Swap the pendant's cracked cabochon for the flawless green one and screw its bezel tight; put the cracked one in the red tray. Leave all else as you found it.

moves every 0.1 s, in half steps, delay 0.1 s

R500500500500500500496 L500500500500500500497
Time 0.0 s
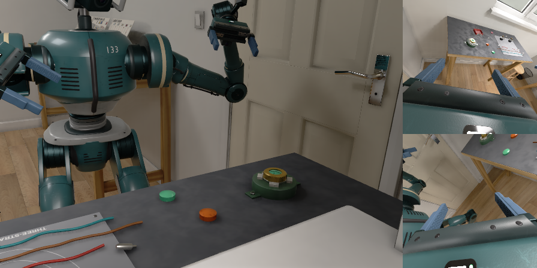C519 R423544440581554522501536407110e332572445 L527527510515547413404485475110e534569585

R504502500499502503500 L494504490504500500500
R512504502499506507490 L483508473511500500490
R519508503497512514500 L469514450518500501500
R527510504496516521490 L455518432527502502491
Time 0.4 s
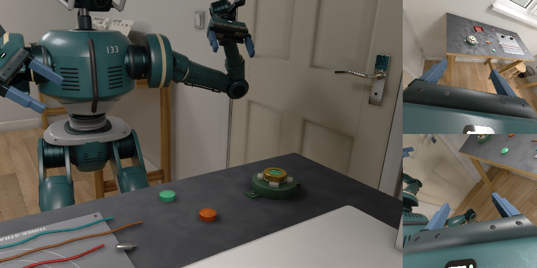C519 R425545440579559517494535406096e334569443 L523529504515554417405486474100e537561585

R532512504495518526500 L446520420534502504500
R535514506494520528490 L440522416536500503492
R535514506494520528500 L437524418536500503500
R535512506494520528490 L438526419536502505492e491340424
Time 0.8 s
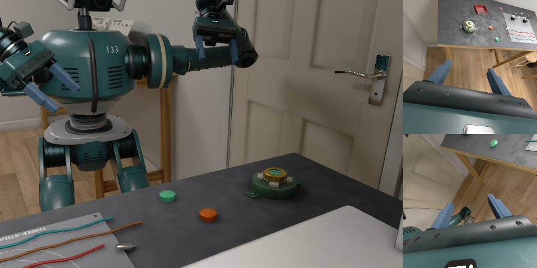C519 R433548441566575504474528408078e343561437 L510534486513575435405492471083e541526578

R535512506493520526500 L439534423536502505500e479362405
R533512506493520526490 L442544424534502504493e470388393
R533512508496520527500e554442485 L449560437532502504500e472424397
R533510508496520527491e547430488 L462580455529502503500
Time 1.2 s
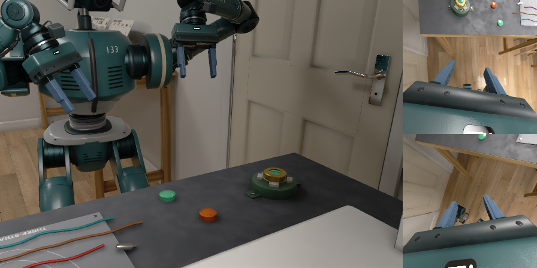C519 R440551443548587491455516412059e357550432 L498544471511590458405497470068e535501556

R533510506493520526500e549430493 L476576473523502504500
R531508507493518525496e551438499 L485556484516502502500
R525506507495514519500e542448503 L493534494509502501500
R515506505497510514500e527460504 L497514499503500501497
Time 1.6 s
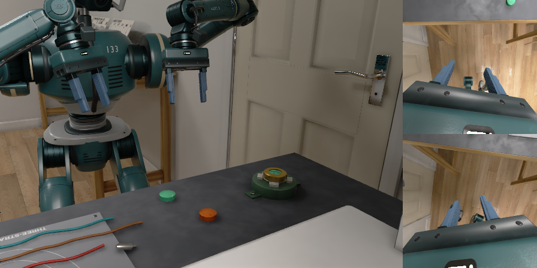C519 R447553444530594482442503419047e367536432 L494557467509595470404500472068e533498545

R508502503497506510500 L500502500500500500497
R503500501
hold
hold
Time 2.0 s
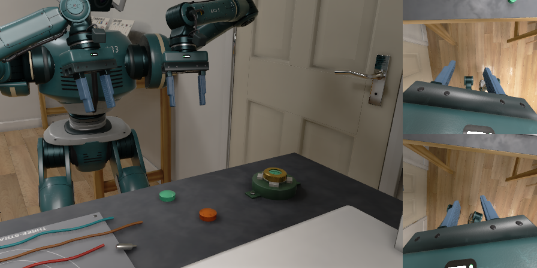C519 R448554444525595480439499421047e370533432 L494558467509595470404501472065e533498545

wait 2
B501500500
B507500502
B518500506
B531500510
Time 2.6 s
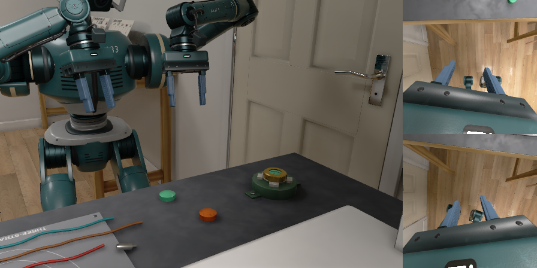C519 R449553443525595480440499420047e372533428 L495557466509595470404500471065e534498542

R503502497 B542500513
B550500515
L499500498 B557501517
B561501518
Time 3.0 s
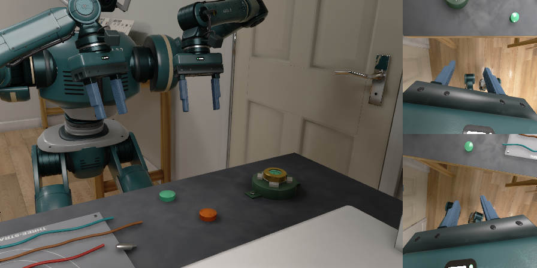C519 R461554427526595481443499418047e386533407 L506557452511595471406500467065e543498529

B563501519
B563501520
B560501519
B555500517
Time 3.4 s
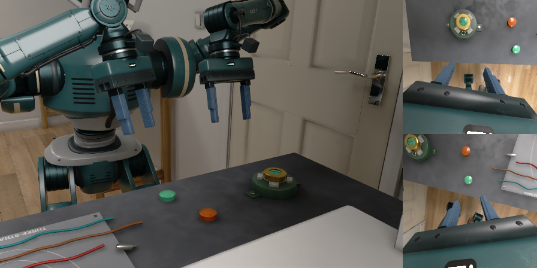C519 R480554404527595483448500414047e406533381 L523557432512595472408500462065e555498511

B547500514
B538500512
B527500509
B515500505
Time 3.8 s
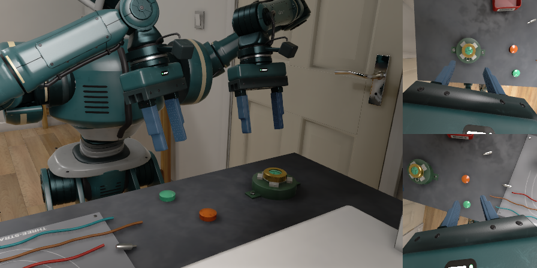C519 R493554389528595484452500412047e419533365 L536558419513595472409500458065e563498500

hold
hold
hold
hold
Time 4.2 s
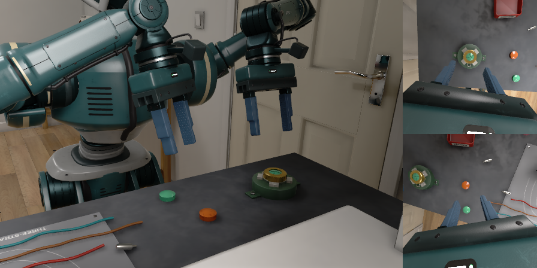C519 R495554388528595484452499412047e419533364 L537557418514595472410500457065e564498500

hold
hold
L501506497503506501500
L502512495507512501500
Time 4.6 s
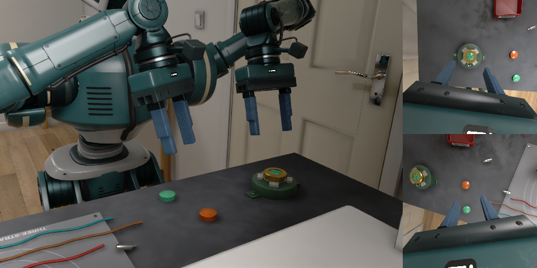C519 R495554388528595484452499412047e419533364 L537558417513595473409500459065e564499500

L504520490512520502500
L506526487516528502497
L506530487519532503500
L506530489519532503500
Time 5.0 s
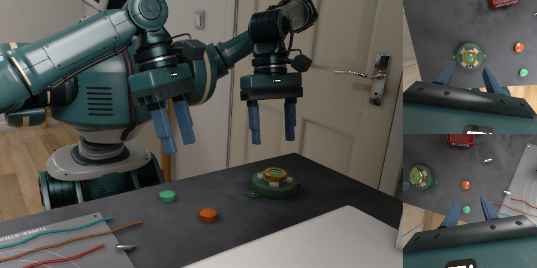C519 R495554388528595484452499412047e420533364 L538563415506598482403502478062e565500494

L504530490519530503500
L504530490516530502497
L503528492516528502500
L504526494514524503500
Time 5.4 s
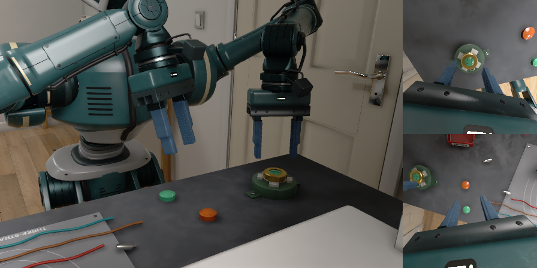C519 R495554388528595484452499412047e420533364 L539570413501600494400501501059e565503486

L502526495510518503500
L501526497507512501497
L502524499504506500500
L500522500
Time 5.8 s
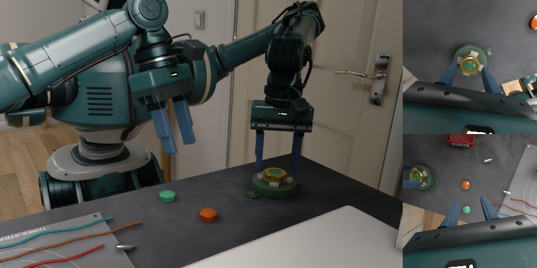C519 R495554388528595484452499412047e420533364 L540575412500600500401500511056e565505481

hold
L500504500
hold
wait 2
L500502500500500500484
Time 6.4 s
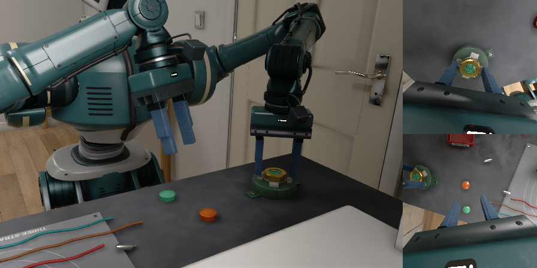C519 R495554388528595484452499412047e420533364 L540577412500600500401500511056e565506481

hold
hold
hold
L500500500500496500500
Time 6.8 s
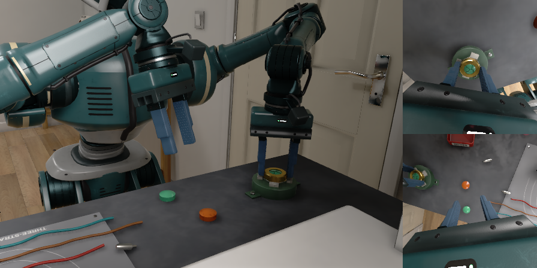C519 R495554388528595484452499412047e420533364 L540577412500600500401500511045e565506481

L500500500500468500493
L500500500500436500504
L500500500500414500500
L500500500500402500500
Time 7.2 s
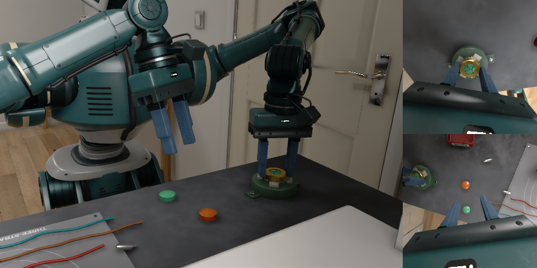C519 R495554388528595484452499412047e420533364 L540577412500600500405500469045e564503481

L500500500498398501500e491484499
L500500500498396501500
L499500498498396501500e496492500
L499500498498396501500e500502500
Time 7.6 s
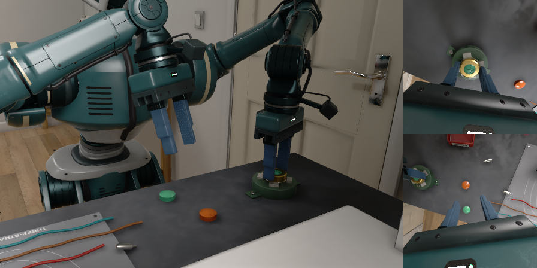C519 R495554388528595484452499412047e420533364 L540577412500600500455501411045e562500481

L499500498498396501500e503504501
L499500498498396501500e501502502
L499500498498398501500e499498503
L499500498496398501500e503504503
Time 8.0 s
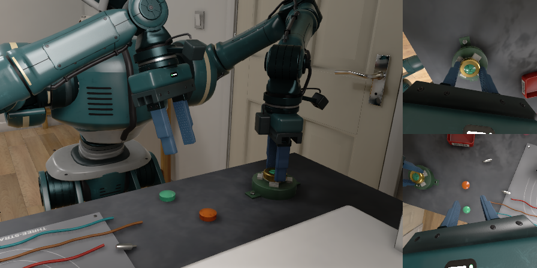C519 R495554388528595484452499412047e420533364 L540577413500600501531501405045e562500480

L499500498496396501500
L499500498498396501500e501500502
L499500496498396501500
L499500496498396501500e501500502
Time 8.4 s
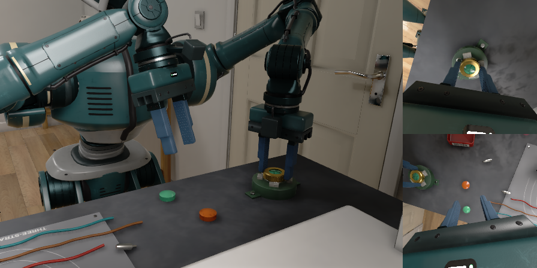C519 R495554388528595484452499412047e420533364 L540577413500600501590501456045e562500481

L500500496498396501500e503504503
L501500497498398501500e505506502
L501500497497398499500e503504503
L501500497497396499500e498498501
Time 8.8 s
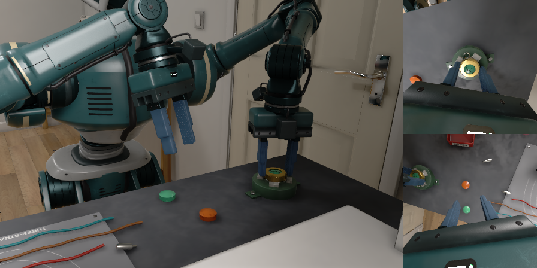C519 R495554388528595484452499412047e419533364 L540577413500600501595500532045e562500481

L501500497498396501500e501500502
L501500497498396501500
L501500497498396501500e503502501
L501500497497396499500e503504501
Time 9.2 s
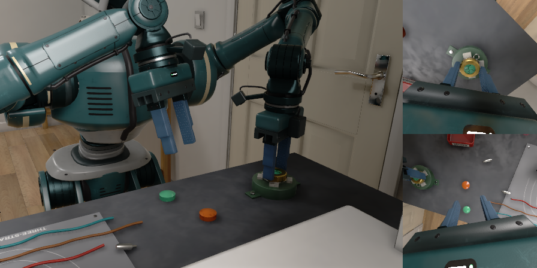C519 R495554388528595484452499412047e420533364 L540577413500600501544499590045e562500481

L501500497497396499500e505506502
L501500497498396501500
L501500497498396501500e496494500
L501500497500398500500e500502500
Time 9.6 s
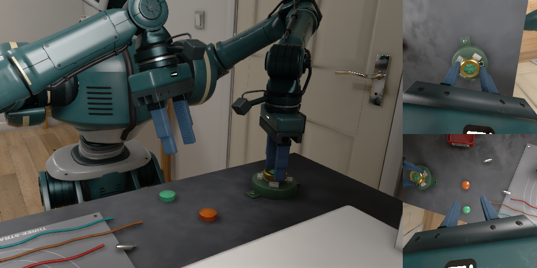C519 R495554388528595484452499412047e420533364 L540577412499600500467499594045e562500481

L502500499499410498500
L502500499497426499510
L502500499497458499508e498496501
L502500499500486500500
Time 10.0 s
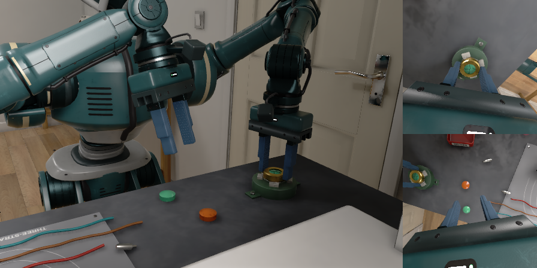C519 R495554388528595484452499412047e419533364 L540577412500600500423500564045e561499481

hold
hold
hold
hold
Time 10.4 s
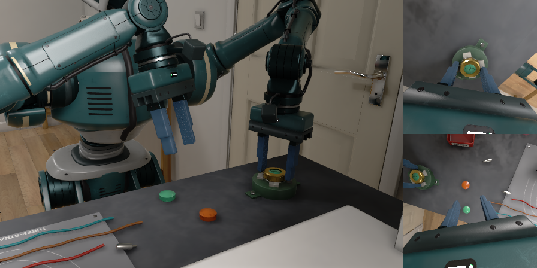C519 R495554388528595484452499412047e420533364 L540577412499600500423499563053e561499481

hold
L500500500499506498500
L500500500499534498500
L498500501500566500500
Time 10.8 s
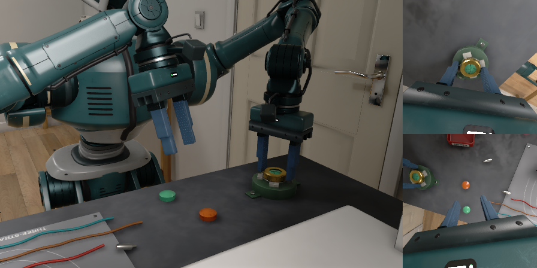C519 R495554388528595484452500412047e420533364 L540577412500600500430500572053e561499481

L498500501502588499500
L500500500502598499500
L502500499500604500500e516526502
L500500500500606500500
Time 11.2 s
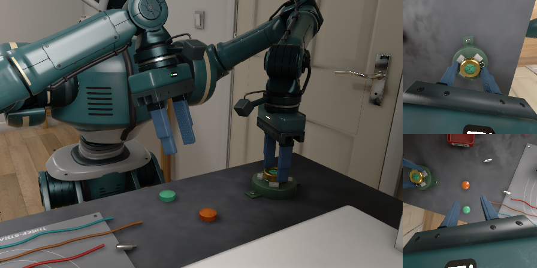C519 R495554388528595484452500412047e419533364 L540577412500600500495500600053e564504481

L500502500502604499500
L500500500502604499500e511520500
L500500500500604500500
L500502500500606500500
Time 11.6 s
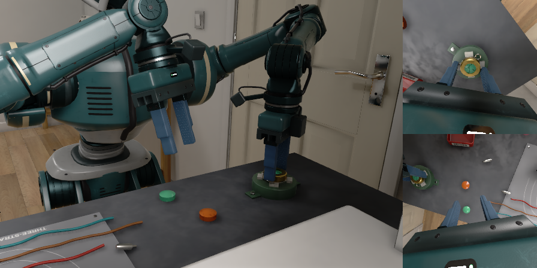C519 R495554388528595484452499412047e419533364 L540577412500600500568500573053e566508481

L500500500501606497500e508518499
L500500500501604497500e502506499
L500500500500606500500
L500500500500606500500
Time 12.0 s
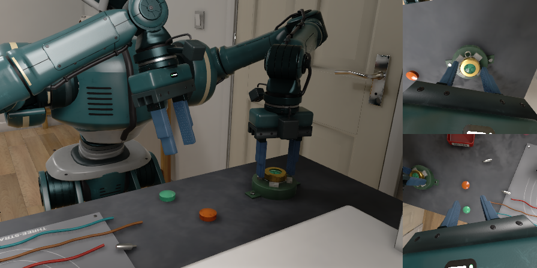C519 R495554388528595484452499412047e420533364 L540577412500600500600500501053e567510481

L500500500502604499500e497494499
L500500500501606497500
L500500500499606498500
L501500502500604500500e500500500
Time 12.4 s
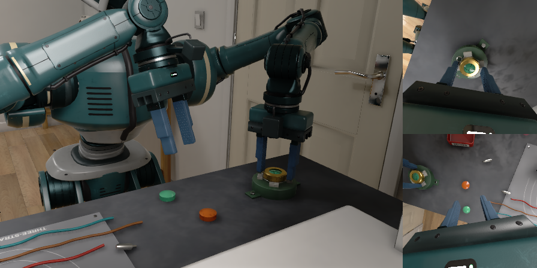C519 R495554388528595484452500412047e420533364 L540577412500600500570500429053e567510481

L500500500502592499500
L499500498502574499500
L500502500500542500500
L500500500500514500500
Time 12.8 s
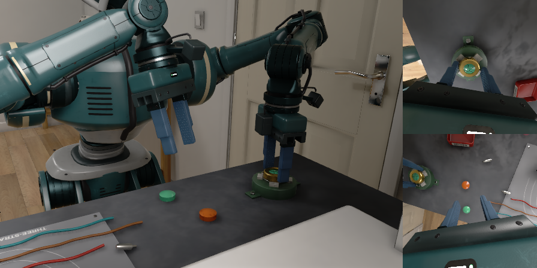C519 R495554388528595484452500412047e420533364 L540577412500600500523500403053e568510481

hold
L500500500500500500487
hold
hold
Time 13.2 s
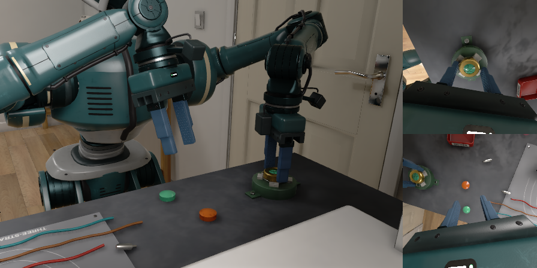C519 R495554388528595484452499412047e420533364 L540577412500600500522501402045e568510481

hold
L499500498500494500500
L499498498500466500493
L499498498498434501504
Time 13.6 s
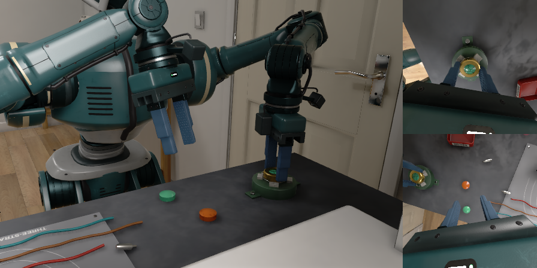C519 R495554388528595484452499412047e420533364 L540577412500600501532501405045e567510481

L499498498498412501500
L499498498498400501500
L499498498498396501500
L499498498498394501500
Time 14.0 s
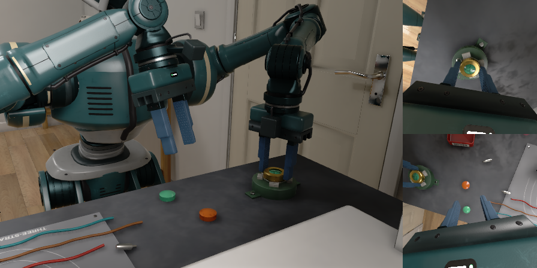C519 R495554388528595484452499412047e420533364 L540577413500600501587500451045e565505481

L499498498498394501500
L501498497498394501500e489482500
L501498497498394501500
L501498497498396501500e489484500
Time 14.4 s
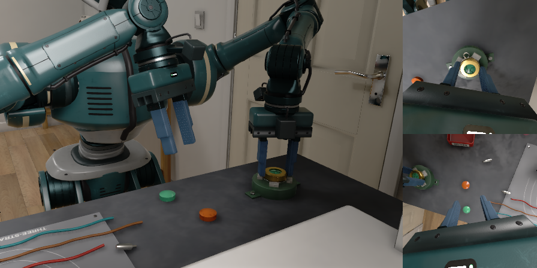C519 R495554388528595484452499412047e419533364 L540577413500600501598500519045e563502481

L501498497498394501500e498498501
L501498497497394499500e500500500
L501498497497394499500e503504501
L501498497498394501500
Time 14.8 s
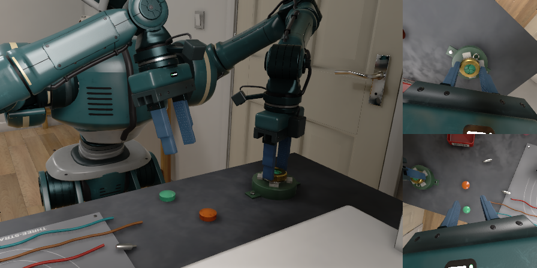C519 R495554388528595484452499412047e420533364 L540577413500600501546499589045e562500481

L501498497498396501500e501500502
L501498497498394501500e503502501
L501500497498394501500e505506502
L501500497497398499500
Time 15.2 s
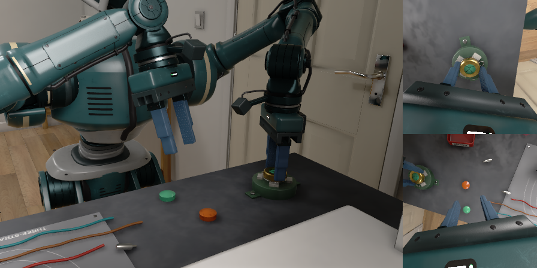C519 R495554388528595484452499412047e420533364 L540577412500600501468499595045e562500481

L501500497497408499500e494490500
L501498497498424501500
L501498497498456501500
hold
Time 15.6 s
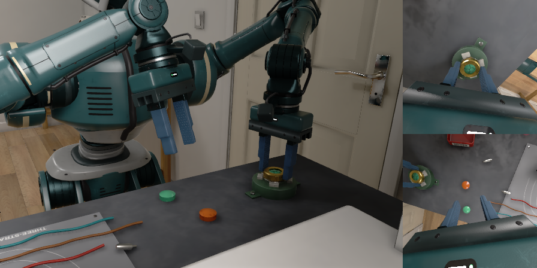C519 R495554388528595484452499412047e420533364 L540577412500600500423499564045e561498481

hold
L501500497499500498510
L501500497499500498508
hold
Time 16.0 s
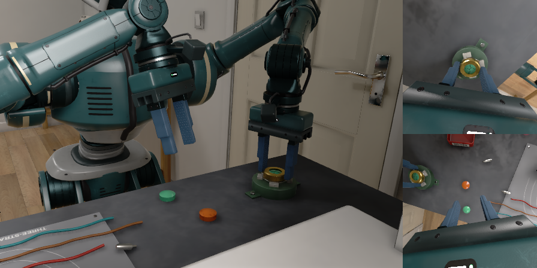C519 R495554388528595484452500412047e420533364 L540577412500600500423500563053e560498480

hold
L501500502500506500500
L501500502500534500500
L498500501500566500500
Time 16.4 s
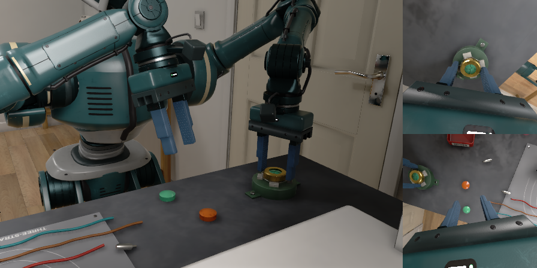C519 R495554388528595484452500412047e420533364 L540577412500600500430500571053e561499481

L500500500502588499500
L500500500502600499500e515524500
L500500500500604500500
L501502502500604500500
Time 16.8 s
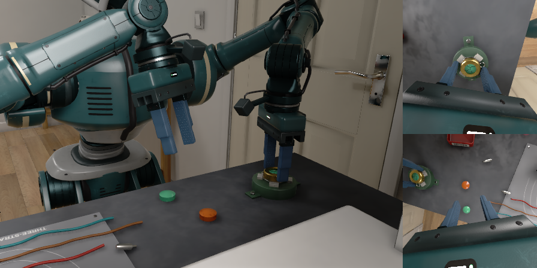C519 R495554388528595484452500412047e419533364 L540577412500600500486500599053e563502481

L500500500502604499500e511522500
L500500500502606499500
L500500500502606499500
L500500500499606498500
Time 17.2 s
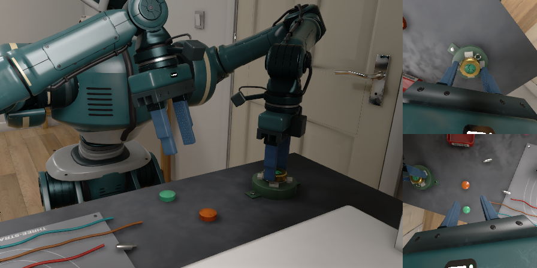C519 R495554388528595484452499412047e420533364 L540577412500600500569500572053e566507481

L500500500500604500500e511520500
L500500500502604499500e506510500
L500502500501604497500
L498500501499606498500
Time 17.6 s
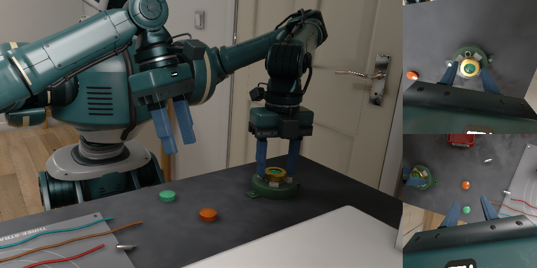C519 R495554388528595484452500412047e420533364 L540577412500600500600500501053e567510481

L500500500500606500500
L502500499502606499500e496492500
L500500500502606499500
L498498501500602500500
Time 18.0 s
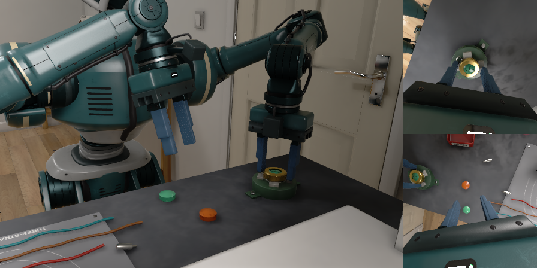C519 R495554388528595484452500412047e420533364 L540577412500600500570500429053e567510481

L500500500500592500500e498494501
L500502500499576498500
L500500500499544498500
hold
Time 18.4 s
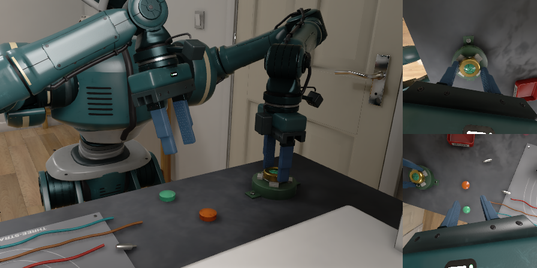C519 R495554388528595484452500412047e420533364 L540577412500600500523500403053e567509481

hold
L500500500500500500487
hold
hold
